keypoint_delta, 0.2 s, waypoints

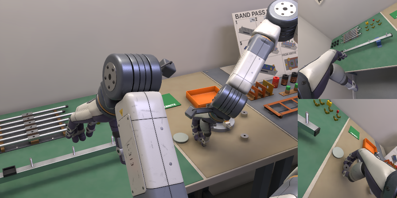R 161 649 862, 0 100 0, -31 0 95, 18, tips 15 30 124, 24 63 125, 6 63 125, -10 43 56, -22 42 51. L -91 424 545, 0 100 0, 72 0 -70, 96, tips 15 12 123, 21 -106 124, 4 -106 125, -13 -107 122, -28 -104 102. Base. Camera 665, 0 50 86, 100 1 0

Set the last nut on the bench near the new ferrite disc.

R500499500502499493498499508t500496500i500504500m500504500r500500500l501499501 L500500500 B500500500
